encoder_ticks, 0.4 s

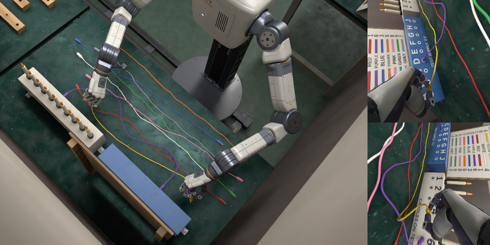R joints 32 30 -34 99 23 -56 -36, 668 -197 72, 61 -38 -70, 52 85 0, 2, tips 18 35 106, 19 57 108, 7 46 62, -10 43 56, -22 42 51. L joints 29 48 -23 89 49 -46 -59, 670 401 72, 59 44 -68, -54 84 8, 1, tips 18 -36 106, 19 -58 108, 7 -45 63, -11 -43 56, -22 -42 51. Torso joints 635. Base. Camera 933 434 1490, -31 -18 -93, -68 73 9
2417,2393,1661,3170,2304,1415,1643,2,18,35,106,19,57,108,7,46,62,-10,43,56,-22,42,51,2374,2596,1784,3062,2606,1522,1373,1,18,-36,106,19,-58,108,7,-45,63,-11,-43,56,-22,-42,51,635,0,0,2048

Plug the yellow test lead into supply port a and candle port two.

2488,2365,1566,3098,2480,1506,1460,1,20,48,99,21,46,100,7,45,62,-10,43,56,-21,41,52,2432,2615,1771,2900,2976,1491,895,0,19,-51,97,21,-44,99,7,-44,63,-11,-43,56,-21,-41,51,636,0,0,2048
